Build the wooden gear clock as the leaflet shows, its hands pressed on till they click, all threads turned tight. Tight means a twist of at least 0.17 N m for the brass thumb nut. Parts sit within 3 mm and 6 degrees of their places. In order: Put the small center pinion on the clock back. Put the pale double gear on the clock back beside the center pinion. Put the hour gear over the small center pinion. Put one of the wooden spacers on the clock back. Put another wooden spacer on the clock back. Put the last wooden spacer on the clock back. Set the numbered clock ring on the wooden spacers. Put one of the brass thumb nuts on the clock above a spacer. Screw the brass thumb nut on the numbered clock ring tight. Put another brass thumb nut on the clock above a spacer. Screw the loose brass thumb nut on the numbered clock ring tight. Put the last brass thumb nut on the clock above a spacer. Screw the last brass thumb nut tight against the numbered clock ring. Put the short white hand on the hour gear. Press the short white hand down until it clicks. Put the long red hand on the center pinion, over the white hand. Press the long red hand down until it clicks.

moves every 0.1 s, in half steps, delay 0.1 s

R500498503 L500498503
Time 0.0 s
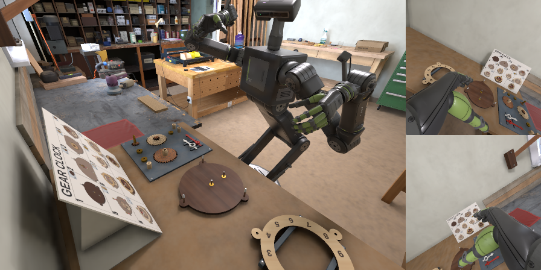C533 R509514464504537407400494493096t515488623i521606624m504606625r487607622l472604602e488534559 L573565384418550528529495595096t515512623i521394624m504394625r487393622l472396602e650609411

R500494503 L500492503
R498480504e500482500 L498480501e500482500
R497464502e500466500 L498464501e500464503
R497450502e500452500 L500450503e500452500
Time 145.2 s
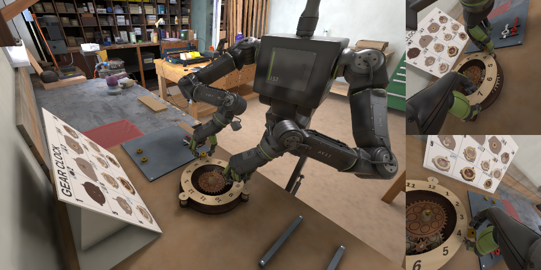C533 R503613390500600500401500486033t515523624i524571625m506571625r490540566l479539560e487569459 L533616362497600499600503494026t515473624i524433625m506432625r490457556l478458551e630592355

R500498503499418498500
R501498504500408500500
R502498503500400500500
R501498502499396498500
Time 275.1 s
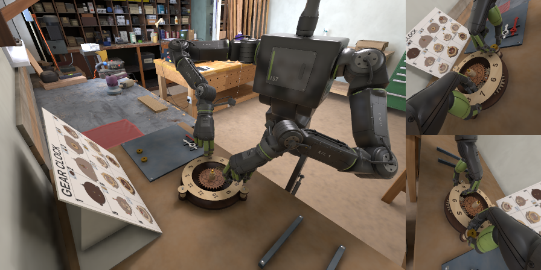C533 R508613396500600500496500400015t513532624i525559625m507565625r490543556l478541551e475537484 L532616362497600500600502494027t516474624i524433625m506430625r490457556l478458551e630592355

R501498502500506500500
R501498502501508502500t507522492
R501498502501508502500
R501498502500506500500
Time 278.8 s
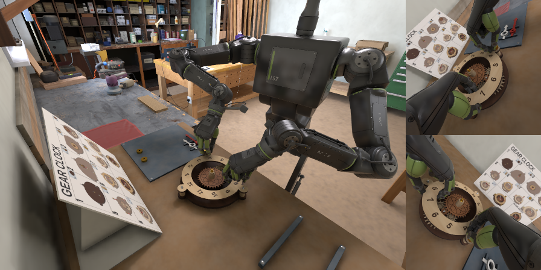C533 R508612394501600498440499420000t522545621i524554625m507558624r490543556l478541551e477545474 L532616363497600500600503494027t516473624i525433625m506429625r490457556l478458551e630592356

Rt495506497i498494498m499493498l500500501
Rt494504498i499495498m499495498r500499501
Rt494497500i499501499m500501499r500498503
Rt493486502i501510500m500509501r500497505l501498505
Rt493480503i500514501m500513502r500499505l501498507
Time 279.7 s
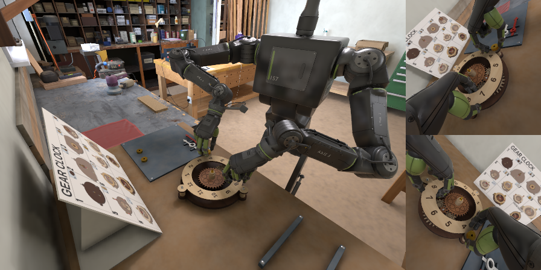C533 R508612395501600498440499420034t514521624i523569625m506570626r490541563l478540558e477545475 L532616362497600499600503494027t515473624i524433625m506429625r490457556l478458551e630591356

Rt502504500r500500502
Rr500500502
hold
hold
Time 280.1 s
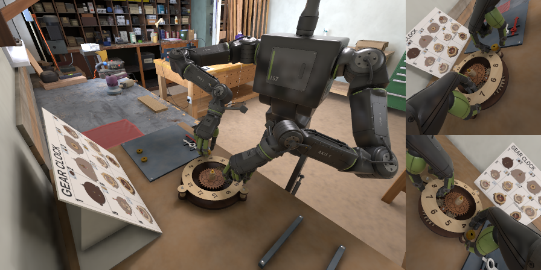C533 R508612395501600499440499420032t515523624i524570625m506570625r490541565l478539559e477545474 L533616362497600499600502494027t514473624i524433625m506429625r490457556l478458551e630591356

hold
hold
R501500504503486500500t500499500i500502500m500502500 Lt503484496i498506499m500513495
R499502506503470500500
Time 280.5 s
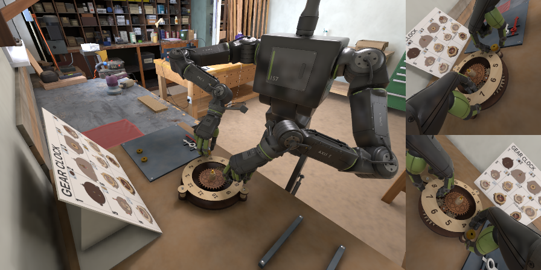C533 R508613395501600499443500418032t515523624i524570625m506570625r490541566l478539559e476545475 L533616362497600499600503494027t514473624i524433625m506430625r490457556l478458551e630591356

R499502506501454502500i500501500m500501500
R501500504500444500500
R500500503500436500500e495466531
R501498502499430498500
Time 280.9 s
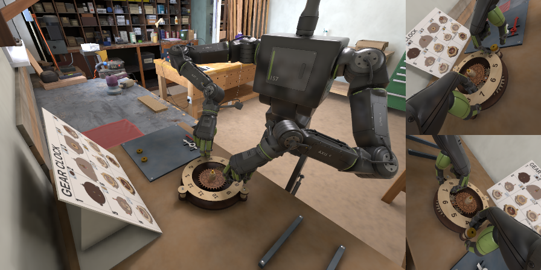C533 R508613396500600501473501404034t515523624i524571625m506571625r490541566l478539559e476543481 L533616362497600499600503494027t514474624i523434625m507431625r490457556l478458551e630591356

R503498500499428498500
R503498500499430498500e503440483
R502496499497438500500
R499494498498448501500e503474480
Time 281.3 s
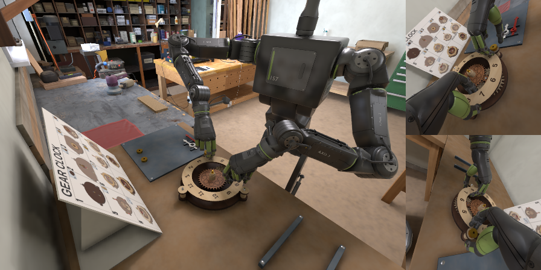C533 R508613396501600500529500404034t515523624i524571625m506571625r490541566l478539559e476529481 L533616362497600499600502494026t514474624i523434625m507431625r490457556l478458551e630592355

R502496499498456501500e499518498
R504498502500460500500
R504498505499466498500
hold
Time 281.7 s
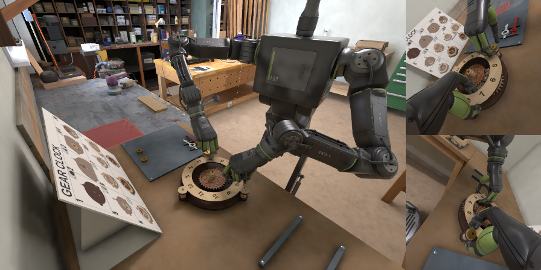C533 R507613395500600500555500416034t515523624i524571625m506571625r490541566l478539559e475533481 L533616362497600499600502494026t514474625i523434625m507431624r490457556l478458551e630592355

R503498500500494500500
Lt504483495m499511496
hold
hold
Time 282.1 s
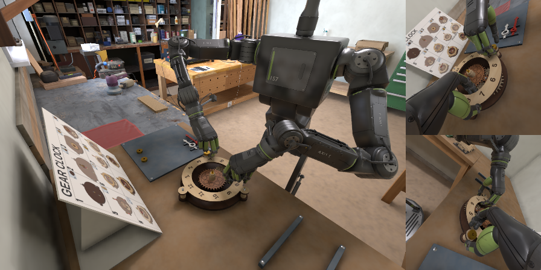C533 R507613395500600500557500418034t515523624i524571625m506571625r490541566l478539559e475534481 L533616362497600499600503494026t515474624i523434625m507431624r490457556l478458551e630592355

hold
hold
hold
hold
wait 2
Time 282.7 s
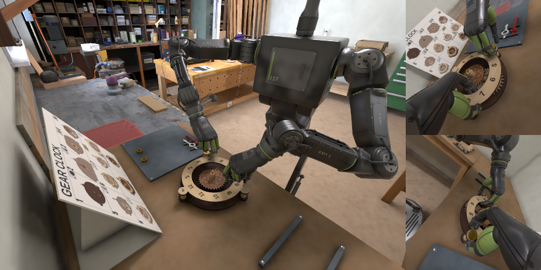C533 R507613395500600500557500418034t515523624i524571625m506571625r490541566l478539559e475534481 L533616362497600499600503494026t515474624i523433625m507431624r490457556l478458551e630592355

R500498500
R499498498t500501500i500499500m500499500
R498500497t501506499i500497499m500497499r500500499
R495500496t500503500i500497500m500497500r500499500
R496500498t501509498i500496499m500496499r500500499
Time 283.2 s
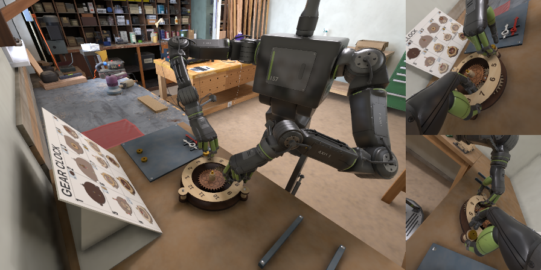C533 R507613395501600500557500418028t515526624i524569625m506569625r490541565l478539559e475535480 L533616362497600499600503494026t516474624i523433625m507431624r490457556l478458551e630592355

R499500498t500499500i500501500m500501500r500500501
Ri500501500m500501500
R502498499t499496501i500501501
Rt500502501i500497501m500496501
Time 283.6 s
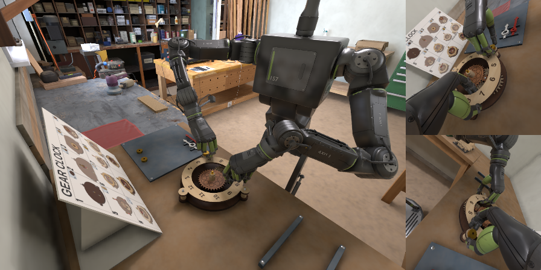C533 R506614394500600500557500418028t515526624i524569625m506569625r490540566l478539559e475535480 L533616362497600499600503494026t516474624i523433625m507431624r490457556l478458551e630592355

Ri500496500
Rt500505500i500494500m500495500 Lt501483496i500506498
Rt500505500i500494500
Rt499500500i500495500m500499500
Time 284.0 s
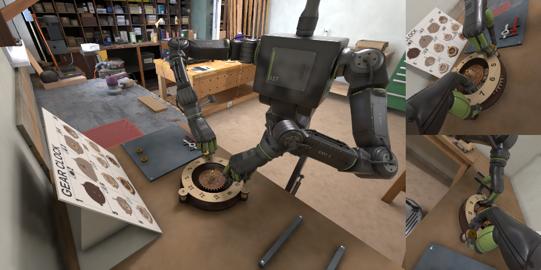C533 R506614394500600500557500418020t515529625i524563626m506565626r490540566l478539559e475535480 L533616362497600499600503494026t516474625i524433625m507431624r490457556l478458551e630592355

Ri500494500
Rt500502499i500498499m500498499
Rt502517495i499493497m500492496r500500499l501500499
Rt503530489i498488495m499485494r500500497l501500497
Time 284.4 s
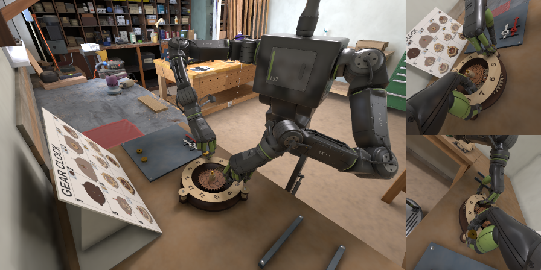C533 R506614394500600500557500418017t515530624i524559625m506565625r490540566l479539559e475535480 L533616362497600499600502494026t516474625i524433625m507431624r490457556l478458551e630592355

Rt503529489
Rt501525490m500485494r500500497l501500497
Rt500526488m500481491r500500497
Rt501523488i498492496m500484492r500500497l500500498
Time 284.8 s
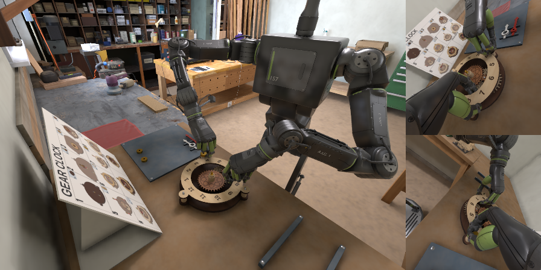C533 R506614394501600500557499418000t516547619i523554623m506558623r490540562l479540555e475535480 L532616362497600500600503494026t517472625i524432625m507431624r490457556l478458551e630592356

Rt503520489i497488494m499488494r500500497l500500498
Rt504515491r500500497l500500498 Lt498485496i499509498m499510497
Rt504517491i497485494m499486494r500501497l500501498
Rl500501498
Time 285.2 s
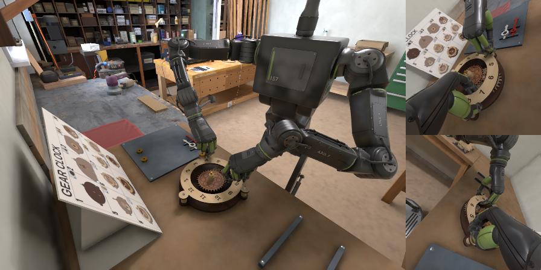C533 R506614394501600500557500418000t515552617i523553623m505557623r490540558l479540553e475535480 L532616362497600500600503494026t517472625i524432625m506431625r490457556l478458551e630592356

Rt504517490i497485494m500485493
Rt505518490i496486494m500484493r499501499l500501499
Rm500484492
R498492504t503512493i495494497m500486493r500501500
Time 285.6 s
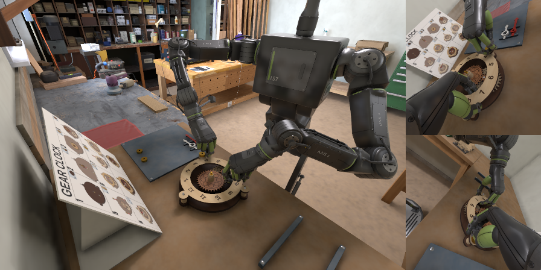C533 R506613394501600500557499418000t517559615i524545621m506555624r490541557l478541551e475535480 L532616362497600500600503494026t517472625i524431625m506431625r490457556l478458551e629592356

R498482504t500495502i498502500m500495497r500500503l500499501
R500476503500502500500t497474508i500514503m499507501r500499508l501498506 Lt497486496
R498480501500506500500t498464509i501520504m500517503l501498507
R499488498500510500500t498464509i502522505
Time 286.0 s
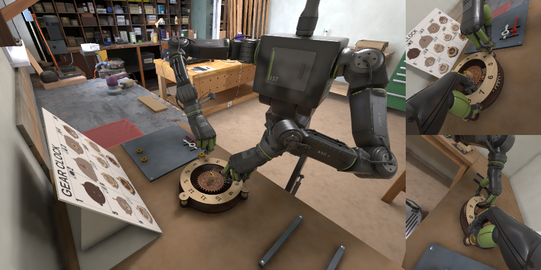C533 R506610394501600500556499417000t515556614i523549621m506557623r490541564l479539557e475533481 L532616362497600499600503494026t517472625i524432625m506431625r490457556l478458551e630592356

R502494499501514502500t498465509i503523505r500500502l500500503
R503496500501518502500
R500496500500524500500m500502500r500500501
R497496500500530500500i499501500
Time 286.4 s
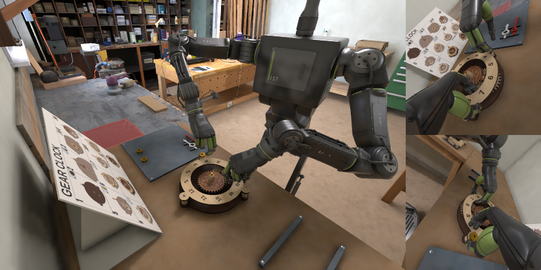C533 R505609394501600500544500410034t513522623i526571626m506571626r490541566l479539559e475530482 L532616362497600499600503495026t516473625i524432625m506432625r490457556l478458551e630592356

R497498500500532500500
R499498498500534500500t501500501e500498503
R499498498501538502500 Lt497484496i499508498
R497498500501538502500t501501501i499500500
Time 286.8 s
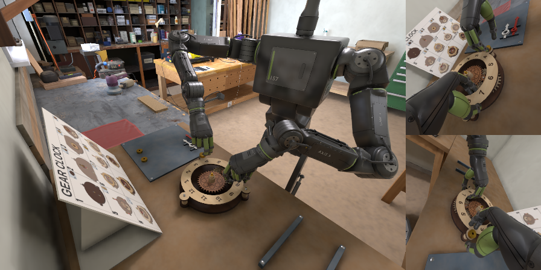C533 R504609394500600500520500402035t514521624i525572626m506572626r490541566l479539559e476529482 L532616362497600499600503495026t516473625i524432625m506432625r490457556l478458551e630591356

R497498500500538500500i499500499
R496498498498538501500
R496498498498538501500
R496498498500538500500
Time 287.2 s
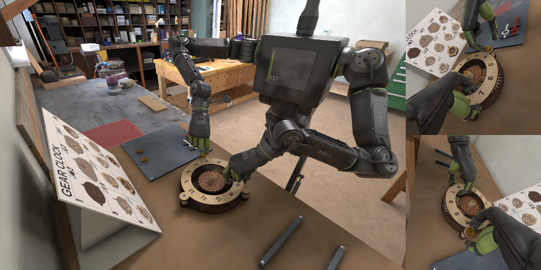C533 R503609393500600500492500400034t514522625i524571625m506572626r490541566l479539559e475534483 L533616362497600499600503495026t514473625i524433625m506432625r490457556l478458551e630591356

R496498498500536500500
R499498498500532500500
R500498500501528502500
R500498500501522502500
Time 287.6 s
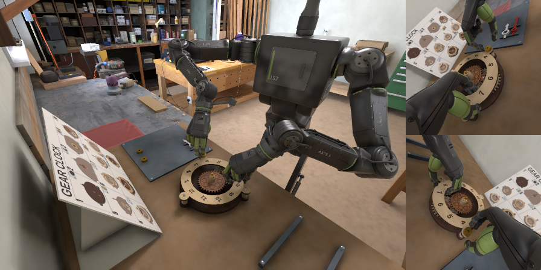C533 R502609393500600500468500405034t514522625i524572625m506572626r490541566l479539559e475537481 L533616362497600499600503495026t514473625i523433625m506432625r490457556l478458551e630591356

R500498500500518500500 Lt500484495m500508497
R500498500500514500500
R500498500500510500500
R500498500500506500500
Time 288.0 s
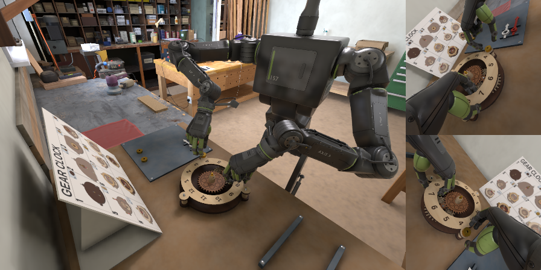C533 R502609393500600500458500409034t514522625i524572625m506572626r490541566l479539559e475538479 L533616362497600499600503495026t514473624i523433625m506432625r490457556l478458551e630591356

R501498502
hold
hold
hold
R504500499500494500500t501501500i500499501m500499500
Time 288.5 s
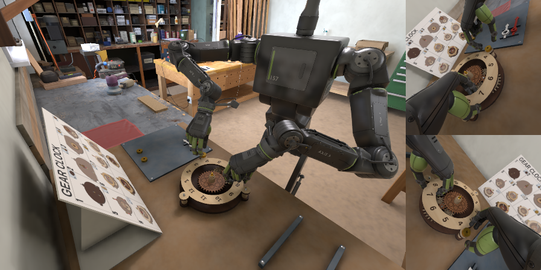C533 R502609393500600500457500410034t514522625i524572625m506572626r490541566l479539559e476538479 L533616362497600499600503495026t514473624i523433625m506432625r490457556l478458551e630591356

R506500495498488501500
R508502494500488503500t500501500i500499500
R506504495501488502500
R506508498
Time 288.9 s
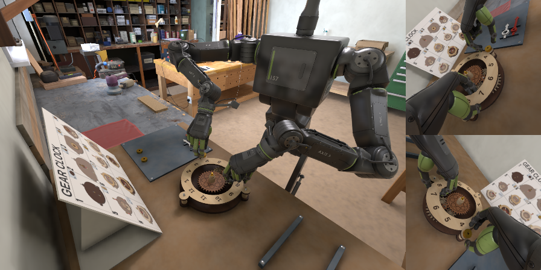C533 R503610392499600500465500406032t515523625i524570626m506571626r490541566l479539559e476538479 L533616362497600499600503495026t514473624i523433625m506432625r490457556l478458551e630591356

R504510499500496500500
R503514500
R503512500e501502492
R501506502
